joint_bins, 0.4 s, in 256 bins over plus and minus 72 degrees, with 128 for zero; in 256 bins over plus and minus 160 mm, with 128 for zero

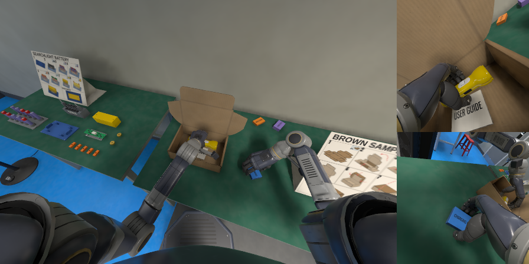R joints 82 40 -82 91 77 -101 -95, 345 -274 19, 0 0 -100, -21 98 0, 60, tips 15 10 125, 21 85 126, 4 85 125, -12 85 122, -27 83 111. L joints -24 9 -10 94 -15 -52 20, 500 -27 31, 26 -9 -96, -92 30 -28, 46, tips 15 -18 123, 21 -80 125, 4 -78 125, -13 -80 122, -27 -81 109. Torso joints 593. Base. Head 0 53. Camera 107 -2 646, 61 0 -80, 0 -100 0

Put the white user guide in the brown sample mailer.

128 128 128 128 128 128 128 144 128 130 128 128 127 128 128 126 128 128 126 128 128 128 128 128 128 128 128 128 128 128 156 127 131 128 128 128 128 128 127 128 128 128 128 128 128 128 128 128 128 128 128 128
